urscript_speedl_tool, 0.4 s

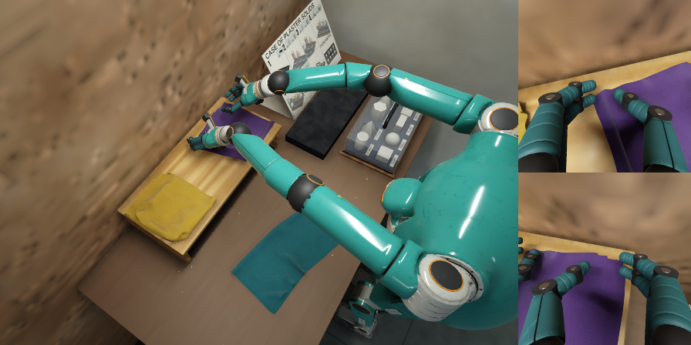R -144 940 852, -76 61 22, 29 1 96, 41, tips 0 -30 146, 12 29 146, -12 29 147. L -244 964 712, -67 62 41, 66 23 72, 24, tips 0 22 145, 12 -20 146, -12 -19 146. Base. Camera 1121, -3 86 51, 100 4 0

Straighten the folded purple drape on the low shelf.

speedl(in_tool([0.000, 0.000, 0.000, 0.00, 0.00, 0.00]), a=5) # right
rq_move(172) # right
set_thumb([0.000, 0.000, 0.000]) # right
set_index([0.000, 0.000, 0.000]) # right
set_middle([0.000, 0.000, 0.000]) # right
speedl(in_tool([-0.007, 0.002, 0.005, 0.00, 0.00, 0.00]), a=5) # left
rq_move(206) # left
set_thumb([0.000, 0.000, 0.000]) # left
set_index([0.000, 0.000, 0.000]) # left
set_middle([0.000, 0.000, 0.000]) # left
set_base([0.000, 0.000, 0.000])
